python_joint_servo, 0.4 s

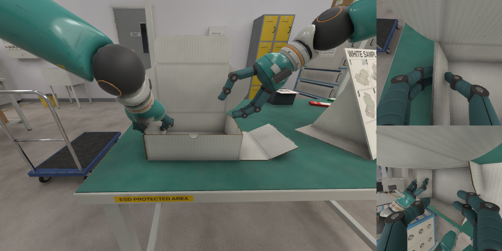R joints 87 65 -82 87 -43 44 -76, 555 -112 135, 11 73 -67, 8 -68 -73, 49, tips 0 -27 146, 12 43 149, -12 35 148. L joints 100 46 -106 105 -144 60 16, 579 98 48, 67 -2 -74, -3 -100 0, 18, tips 0 18 144, 12 -17 145, -12 -17 145. Torso joints 461. Base. Head 0 26. Camera 199 0 239, 90 0 -43, 0 -100 0
right.servo_j([1.525, 1.137, -1.431, 1.522, -0.755, 0.766, -1.320])
right.gripper.move(0.049)
right.move_thumb(0.000, -0.027, 0.146)
right.move_index(0.012, 0.043, 0.149)
right.move_middle(-0.012, 0.035, 0.148)
left.servo_j([1.751, 0.795, -1.843, 1.831, -2.507, 1.042, 0.283])
left.gripper.move(0.018)
left.move_thumb(0.000, 0.018, 0.144)
left.move_index(0.012, -0.017, 0.145)
left.move_middle(-0.012, -0.017, 0.145)
torso.move(0.461)
base.move(0.000, 0.000, 0.000)
head.move(-0.001, 0.450)

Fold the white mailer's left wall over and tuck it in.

right.servo_j([1.524, 1.134, -1.428, 1.519, -0.750, 0.772, -1.320])
right.gripper.move(0.036)
right.move_thumb(0.000, -0.026, 0.146)
right.move_index(0.012, 0.026, 0.147)
right.move_middle(-0.012, 0.026, 0.147)
left.servo_j([1.743, 0.794, -1.847, 1.822, -2.505, 1.034, 0.280])
left.gripper.move(0.002)
left.move_thumb(0.000, 0.007, 0.141)
left.move_index(0.012, -0.011, 0.143)
left.move_middle(-0.012, -0.008, 0.144)
